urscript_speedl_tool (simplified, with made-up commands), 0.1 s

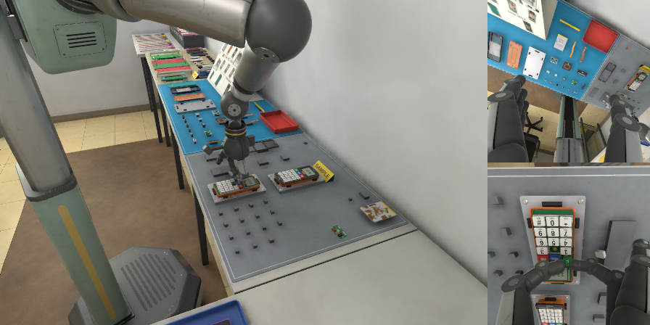R -19 525 697, 2 100 -2, -42 2 91, 6, tips 0 -15 128, 23 97 134, 0 10 130, -23 95 135. L -58 128 1158, 0 100 0, 65 0 -76, 126, tips 0 76 145, 23 -74 147, 0 -74 147, -23 -74 147. Base. Camera 557, 0 56 83, 100 0 0

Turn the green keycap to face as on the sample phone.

right: speedl(in_tool([0.009, -0.006, -0.030, 0.01, 0.00, -1.27]), a=5)
right: rq_move(247)
right: set_thumb([0.000, 0.000, 0.000])
right: set_index([0.000, -0.022, 0.011])
right: set_middle([0.000, 0.000, 0.000])
right: set_ring([0.000, 0.000, 0.000])
left: speedl(in_tool([0.000, 0.000, 0.000, 0.00, 0.00, 0.00]), a=5)
left: rq_move(0)
left: set_thumb([0.000, 0.000, 0.000])
left: set_index([0.000, 0.000, 0.000])
left: set_middle([0.000, 0.000, 0.000])
left: set_ring([0.000, 0.000, 0.000])
set_base([0.000, 0.000, 0.00])
